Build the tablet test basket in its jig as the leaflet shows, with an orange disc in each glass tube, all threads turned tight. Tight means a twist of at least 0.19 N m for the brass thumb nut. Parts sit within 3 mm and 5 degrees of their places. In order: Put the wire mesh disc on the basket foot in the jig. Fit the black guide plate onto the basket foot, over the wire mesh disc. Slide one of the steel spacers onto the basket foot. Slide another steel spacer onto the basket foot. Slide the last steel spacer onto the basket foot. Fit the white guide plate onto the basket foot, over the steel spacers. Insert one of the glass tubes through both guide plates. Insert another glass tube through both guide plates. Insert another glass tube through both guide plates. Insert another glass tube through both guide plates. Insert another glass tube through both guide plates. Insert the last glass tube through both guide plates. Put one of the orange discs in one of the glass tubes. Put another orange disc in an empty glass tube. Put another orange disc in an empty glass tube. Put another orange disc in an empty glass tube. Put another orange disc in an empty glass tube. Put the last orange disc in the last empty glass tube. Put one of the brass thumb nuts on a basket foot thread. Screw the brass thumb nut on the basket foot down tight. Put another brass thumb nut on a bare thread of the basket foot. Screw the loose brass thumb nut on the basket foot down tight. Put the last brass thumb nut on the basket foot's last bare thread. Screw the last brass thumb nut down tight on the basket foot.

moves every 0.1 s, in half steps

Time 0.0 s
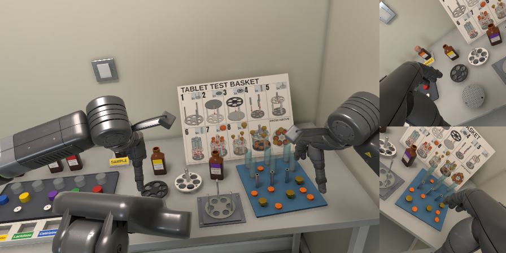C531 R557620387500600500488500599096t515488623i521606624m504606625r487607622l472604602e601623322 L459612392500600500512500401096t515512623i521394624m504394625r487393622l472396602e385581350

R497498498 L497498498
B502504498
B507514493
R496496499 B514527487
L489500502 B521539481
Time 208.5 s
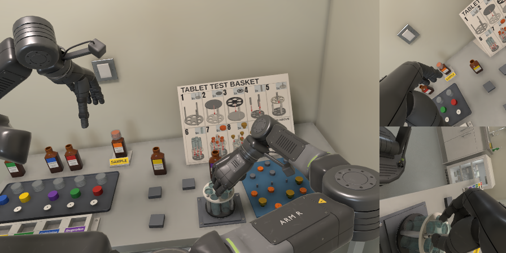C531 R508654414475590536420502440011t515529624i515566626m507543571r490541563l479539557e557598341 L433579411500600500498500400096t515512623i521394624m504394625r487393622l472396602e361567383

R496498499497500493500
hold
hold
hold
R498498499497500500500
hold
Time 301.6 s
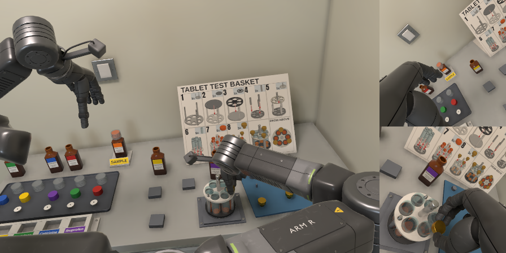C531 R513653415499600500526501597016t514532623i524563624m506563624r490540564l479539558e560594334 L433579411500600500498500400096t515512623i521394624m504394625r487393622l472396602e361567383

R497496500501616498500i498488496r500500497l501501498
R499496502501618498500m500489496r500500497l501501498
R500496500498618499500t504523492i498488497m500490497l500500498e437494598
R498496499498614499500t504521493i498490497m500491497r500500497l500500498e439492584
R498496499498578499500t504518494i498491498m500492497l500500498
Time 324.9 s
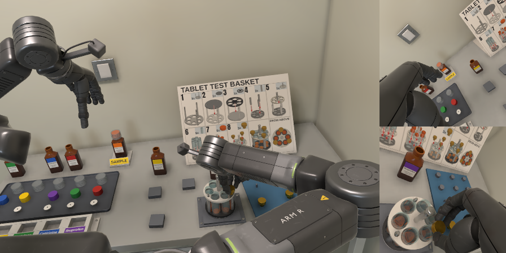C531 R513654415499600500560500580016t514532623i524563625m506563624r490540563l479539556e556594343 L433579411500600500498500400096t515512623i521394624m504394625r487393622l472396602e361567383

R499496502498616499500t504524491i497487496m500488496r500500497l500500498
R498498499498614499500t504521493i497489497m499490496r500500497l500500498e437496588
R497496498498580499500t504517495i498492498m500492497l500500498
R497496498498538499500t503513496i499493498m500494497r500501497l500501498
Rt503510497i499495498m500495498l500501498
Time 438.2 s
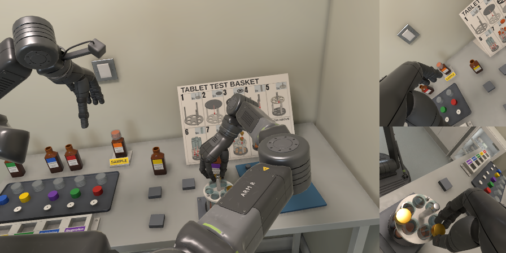C531 R504654429500600500406500465017t512527627i521558627m504558626r490541558l478541553e537597367 L433579411500600500498500400096t515512623i521394624m504394625r487393622l472396602e362567383

R499500502502542501500t511513498i499494498m501486493e533494467
R500500500500544500500m502487493
R501500498500544500500
R500500497500542500500
R501500496500542500500t498517497m499503500
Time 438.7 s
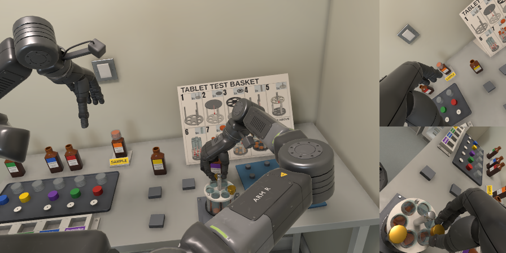C531 R503654430500600500400500500018t516524628i521557626m505556626r490541558l478541553e545596360 L432579411500600500498500400096t515512623i521394624m504394625r487393622l472396602e362567383

R501500496500534500500t497517497i499496499m497504500
R501498496502520501500t498517497m497503499
Rt502513497m497499497
Rt506510499i500493498m500494497
Rt510508499m501492497
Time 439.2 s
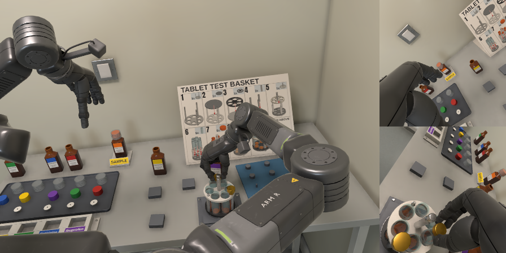C531 R504654429500600500401500516018t510528627i521560627m501561624r490541558l478541553e548596356 L433579411500600500498500400096t515512623i521394624m504394625r487393622l472396602e362567383

Rt508506500i500494499m501495499
Rt502503500i499499500m500500499
Rt498501499i499501500m499503500
Rt498500499i499503500m499504500
R498500499t499499500i499503500m499504501
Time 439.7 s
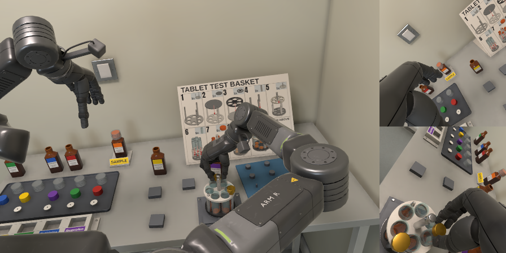C531 R504654429500600500401500516020t510526627i521560627m501561624r490541558l478541553e548596356 L433579411500600500498500400096t515512623i521394624m504394625r487393622l472396602e361567383

Rt500498500i499503500m499503501
Rt501495499i499508499m500506500r500500501l500500501
Rt503496498i501511498m502509500r500498503l500499504
Rt504499498i502510498m503507500r500499506
Rt504503498i502505498m503502500l500500503
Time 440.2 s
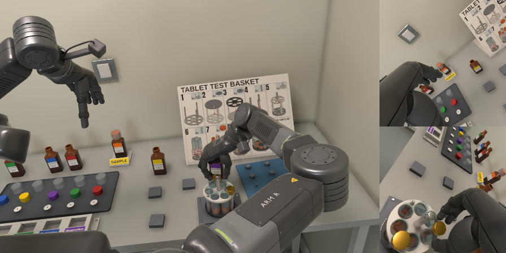C531 R504654430500600500401500516033t512522625i521570625m502571625r491539561l478540556e548596356 L433579411500600500498500400096t515512623i521394624m504394625r487393622l472396602e361567383

Rt503504499i503501499m504499500r499501505l501499504
R497496498500498500500i502498500m503496500
R500496497500494500500t501500500i501499501
R500498497500472500500i500498501r500500501
R498498499500444500500i500497500e459502550
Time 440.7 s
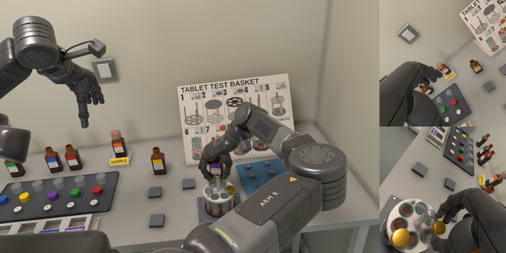C531 R504654430500600501400500508029t514525624i524570625m506568625r490540566l479539560e547597357 L433579411500600500498500400096t515512623i521394624m504394625r487393622l472396602e361567383

R496498499498426499500t501506499i499499500m500498499r500500499
R496496499500420497500t502514497i499496499m500494498r500500497l500500498
R497498498501418498500t502521494i499493498m500491497l501500497
R497496498500420500500r500500497
R498496496500444500500t499494501i501502501m500503501r500500502l500500502
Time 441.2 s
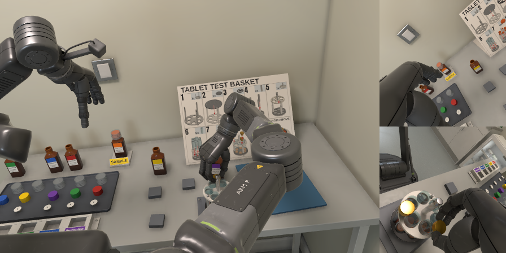C531 R504654430500600501418500443017t518532623i523565624m506564624r490540563l479539557e531598372 L433579411500600500498500400096t515512623i521394624m504394625r487393622l472396602e361567383

R496496495498476499500t497492502m500504502r500500502l500500502e473494517
Rt495492502i501503502m501505502
Ri500501501r500500501l500500501
Rt499500500m501500500
Rt500502499m500499499
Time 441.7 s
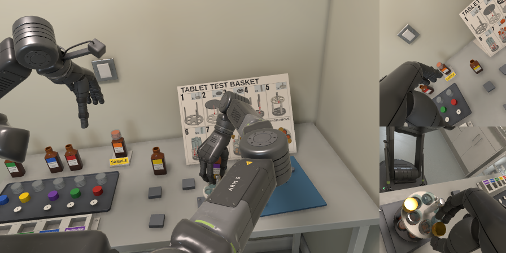C531 R504654430500600500424500435029t514524625i524568626m507568626r490540566l479539560e528597374 L433579411500600500498500400096t515512623i521394624m504394625r487393622l472396602e362567383

Rt501506499i497497499m497500499
Rt501511500i497492500m497492500
Rt500510500i497492500m498490500
Rt500512500i499492500
Rt501518497i500490499m500492499
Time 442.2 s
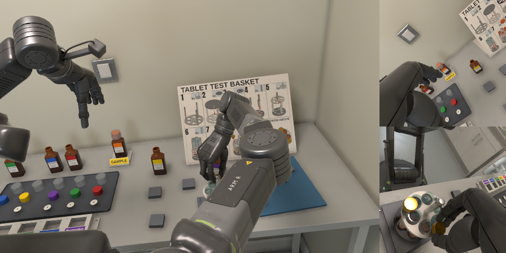C531 R504654430500600500424500435018t515530626i521563627m504562626r490540566l478539560e528597374 L433579411500600500498500400096t515512623i521394624m504394625r487393622l472396602e361567383

Rt501524495i500489498m500488498
Rt502529491m500488497
Ri499489497m501487496
Rt501526491
Rt500524492
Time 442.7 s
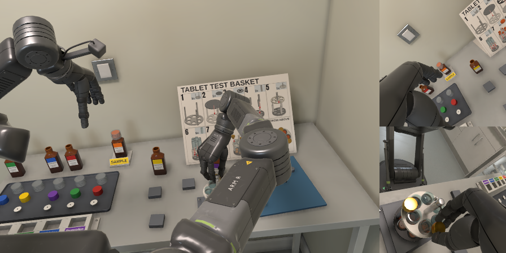C531 R504653430500600500424500435016t514531627i522563628m504561628r490540566l478539560e528597374 L433579411500600500498500400096t515512623i521394624m504394625r487393622l472396602e361567383

hold
hold
R498502499500512500500
R498502499500524500500
R498502499501532498500
R498502499501534498500
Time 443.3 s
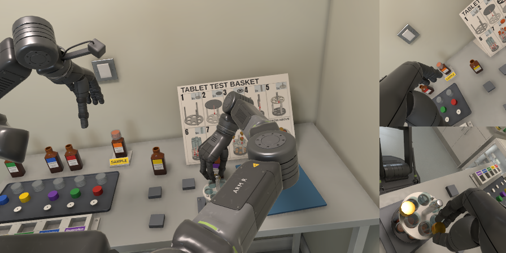C531 R504653430500600500414500448016t512531626i522562628m504562628r490540566l478539560e531597372 L433579411500600500498500400096t515512623i521394624m504394625r487393622l472396602e362567383

R498502499500534500500t503507498
R498502499500532500500t507512495
R498502499500532500500t510513494
R497502500501532498500t512519493i499494498
R498500499501522498500t513527489m500490496
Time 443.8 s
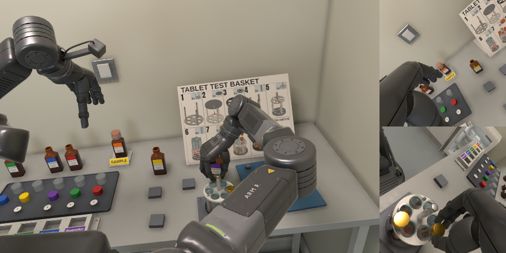C531 R503654430500600500404500473016t514528625i522561627m504558627r490540566l478539560e538598366 L433579411500600500498500400096t515512623i521394624m504394625r487393622l472396602e362567383

Rt513535487i499493498
R500498497
hold
Rt507531488i498489497
Rt503516495i499494499m501494498
Rt500499500i500499500m500499500
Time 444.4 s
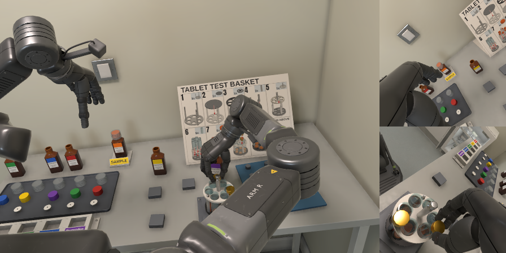C531 R504654430500600500403500474015t515532625i523564628m503560628r490540566l478539560e539597365 L433579411500600500498500400096t515512623i521394624m504394625r487393622l472396602e361567383

Rt501498500i500501500m500501500
Rt501498500
Rt501499499i499502499m500502499
Rt501499499i499503499m499503499
Rt501495499i500507498m501509498
